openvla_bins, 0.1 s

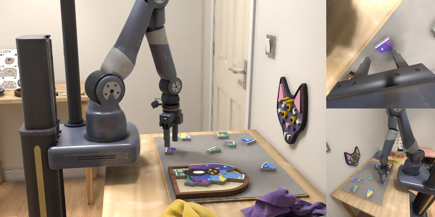R 32 128 1612, 2 97 25, 43 -23 87, 63. Base. Camera 611, -1 -97 -26

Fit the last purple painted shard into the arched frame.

128 132 133 127 118 125 146 128 128 128
